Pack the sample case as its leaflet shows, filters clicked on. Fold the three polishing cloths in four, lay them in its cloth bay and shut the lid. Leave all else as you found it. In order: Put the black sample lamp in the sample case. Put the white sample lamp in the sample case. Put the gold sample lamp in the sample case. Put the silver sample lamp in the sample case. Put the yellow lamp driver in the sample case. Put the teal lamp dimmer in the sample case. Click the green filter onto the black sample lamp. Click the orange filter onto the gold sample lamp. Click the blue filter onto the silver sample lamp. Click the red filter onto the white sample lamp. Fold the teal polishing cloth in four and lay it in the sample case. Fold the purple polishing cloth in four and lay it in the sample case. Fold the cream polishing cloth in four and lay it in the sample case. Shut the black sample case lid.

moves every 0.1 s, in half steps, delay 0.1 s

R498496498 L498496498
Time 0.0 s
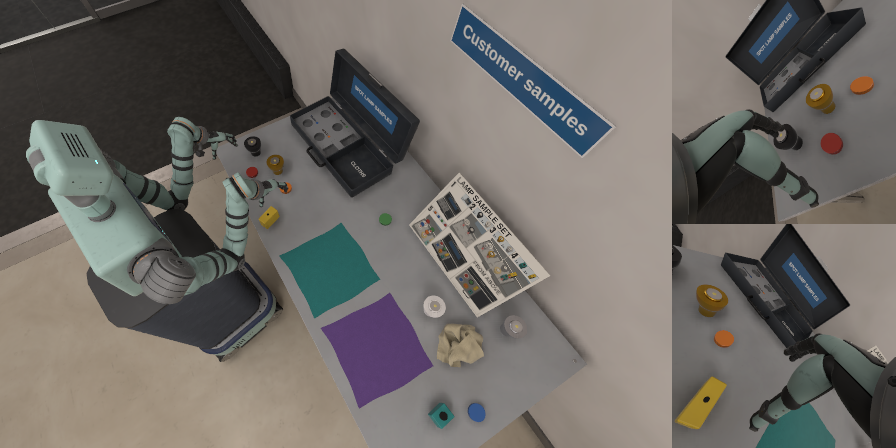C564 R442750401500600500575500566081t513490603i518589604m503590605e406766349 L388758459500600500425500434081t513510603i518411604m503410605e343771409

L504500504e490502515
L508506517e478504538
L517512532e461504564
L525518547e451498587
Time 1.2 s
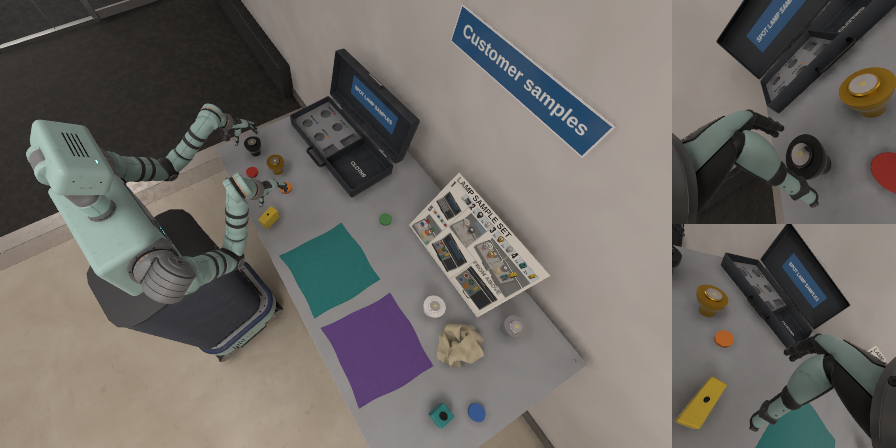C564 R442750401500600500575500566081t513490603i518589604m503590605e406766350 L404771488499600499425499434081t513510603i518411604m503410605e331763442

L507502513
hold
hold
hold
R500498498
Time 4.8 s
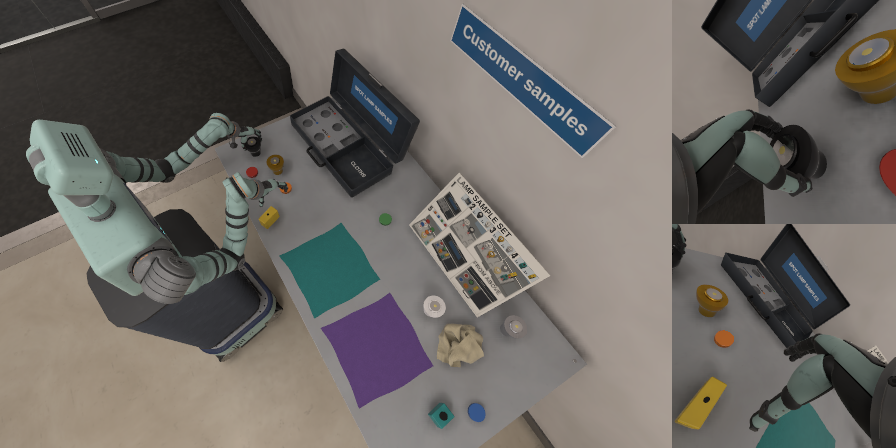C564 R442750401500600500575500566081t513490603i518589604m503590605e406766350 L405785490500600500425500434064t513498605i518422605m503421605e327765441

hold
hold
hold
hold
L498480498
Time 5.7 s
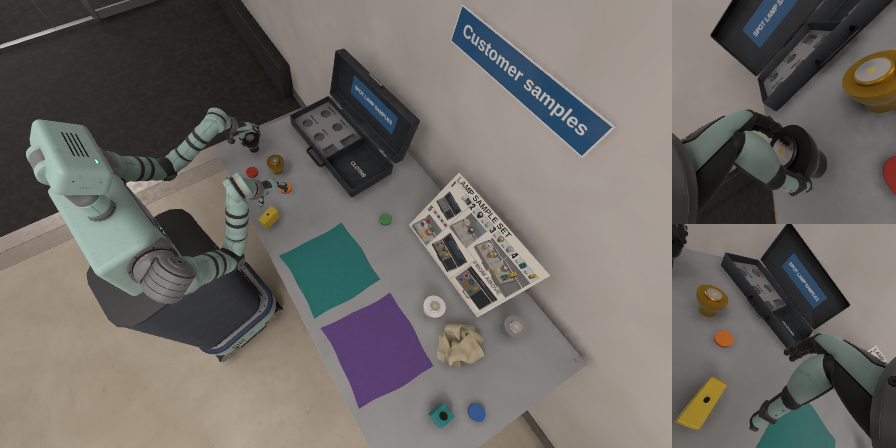C564 R442750401500600500575500566081t513490603i518589604m503590605e406766350 L405773489500600500425500434064t513498605i518421605m503421605e331763443

L498430498500502500500
L500448498
L500466498
L498482498
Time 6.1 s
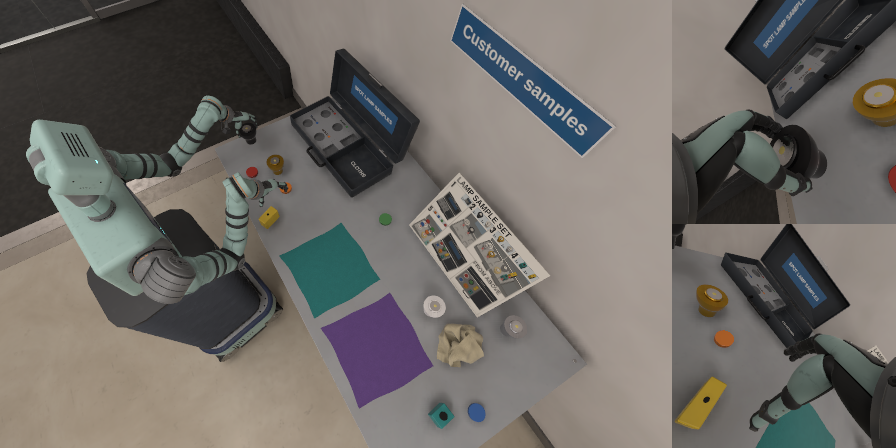C564 R442750401500600500575500566081t513490603i518589604m503590605e406766349 L405762490500600500425500434064t513498605i518421605m503421605e335760445

hold
L500496496
L500496496
hold
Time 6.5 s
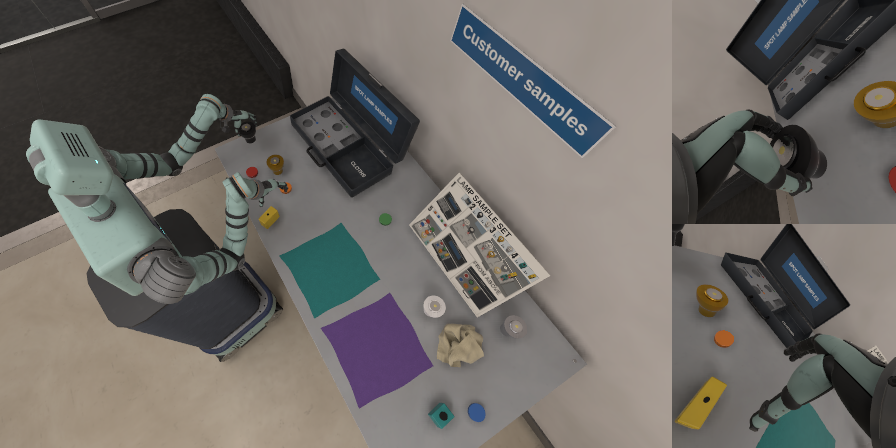C564 R442750401500600500575500566081t513490603i518589604m503590605e406766350 L405762489500600500425500434064t513498605i518421605m503421605e336760445

Re515500494
Re523500488
hold
hold
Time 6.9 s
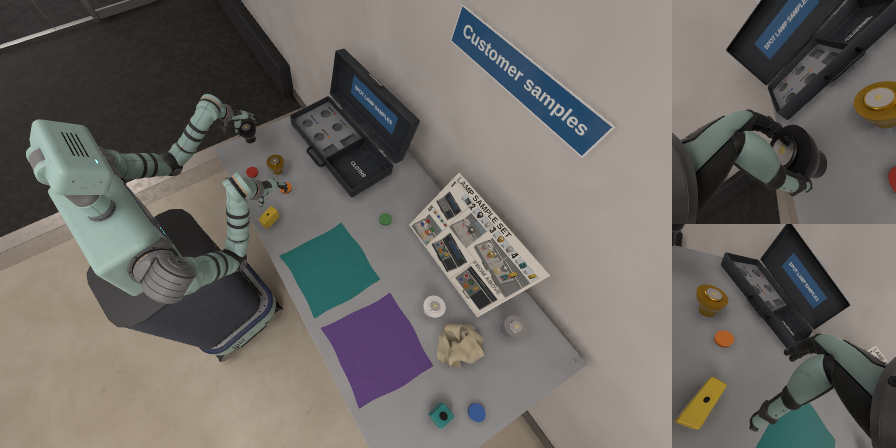C564 R442750401500600500575500566081t513490603i518589604m503590605e409766348 L405762489500600500425500434064t513498605i518421605m503421605e336760445

L498496498
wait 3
B502501496
B508506485
B517511469
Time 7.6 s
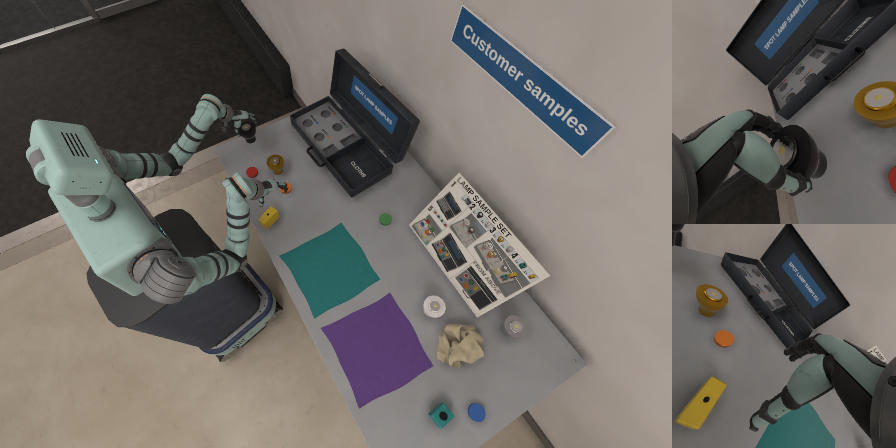C564 R442750401500600500576500566081t513490603i518589604m503590605e409766349 L407761489500600501424500435064t513498605i518421605m503421605e338760447

B526516454
B532520443
B536522435
B538523431
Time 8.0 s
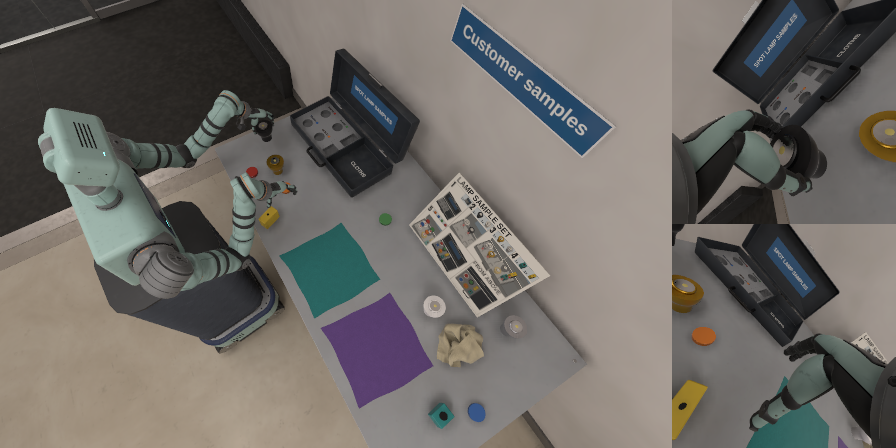C564 R453750399500600500584500554081t513490603i518589604m503590605e413766352 L431762492500600500415500447064t513498605i518421605m503421605e359760461

B538523433
B535521438
B529517448
B521513461
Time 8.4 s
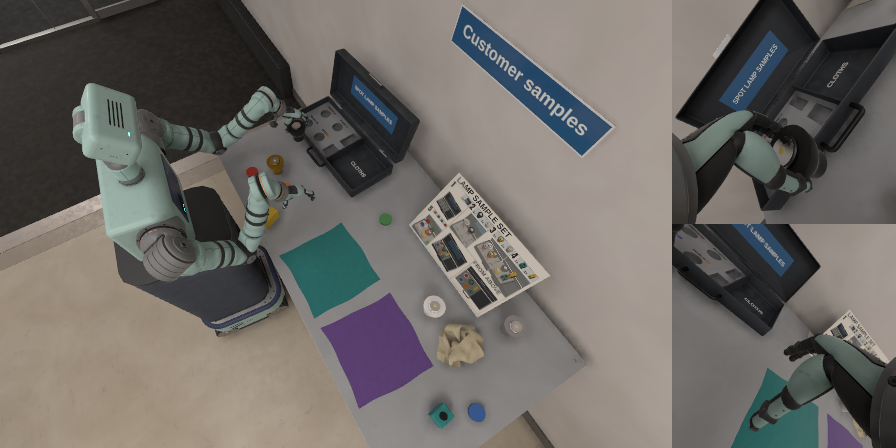C564 R468750395500600500593500536081t513490603i518589604m503590605e418767356 L464762490500600500406500465064t513498605i518421605m503421605e385760473

B513508476
hold
hold
hold
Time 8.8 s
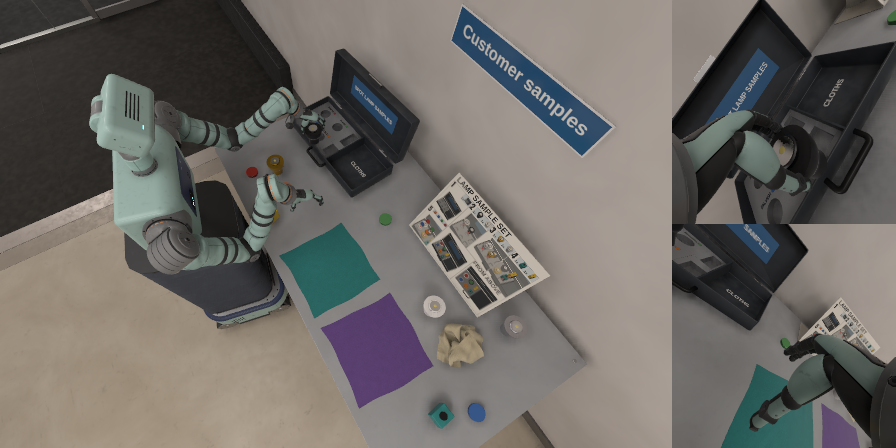C564 R471750392500600500595500530081t513490603i518589604m503590605e419767357 L474762487500600500404500470064t513498605i518421605m503421605e391760474

hold
hold
hold
hold
